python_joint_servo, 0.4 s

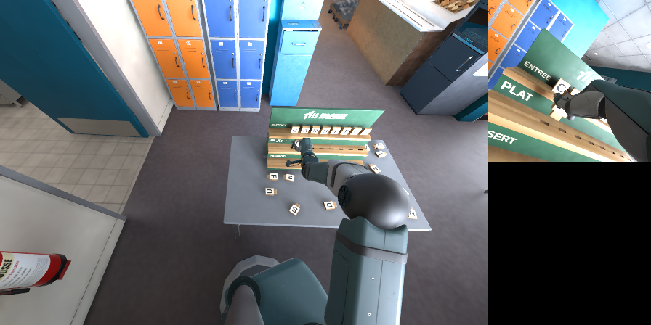R joints -59 53 95 -38 8, 414 631 156, 21 52 -83, 53 66 54, 0, tips 54 61 110, 21 42 64, 5 52 119. Torso joints 710. Base. Head 70 58. Camera -36 239 828, 18 50 -84, 94 -34 0
arm.servo_j([-1.032, 0.928, 1.656, -0.669, 0.144])
arm.gripper.move(0.000)
arm.move_thumb(0.054, 0.061, 0.110)
arm.move_index(0.021, 0.042, 0.064)
arm.move_middle(0.005, 0.052, 0.119)
torso.move(0.710)
base.move(0.000, 0.000, 0.000)
head.move(1.220, 1.005)

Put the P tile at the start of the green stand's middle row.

arm.servo_j([-1.035, 0.960, 1.620, -0.671, 0.146])
arm.move_thumb(0.047, 0.066, 0.108)
arm.move_middle(0.006, 0.050, 0.119)
head.move(1.218, 1.005)
